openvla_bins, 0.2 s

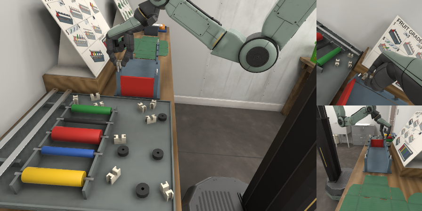R -144 -162 721, -13 82 55, -99 -15 -1, 0, tips 19 42 148, 22 70 150, 8 54 77, -14 51 67. Base. Camera 1268, 8 -83 -55

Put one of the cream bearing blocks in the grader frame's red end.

128 129 129 127 132 129 0 128 128 128 128 128 128 128 128 128 128 128 128 128 128 128
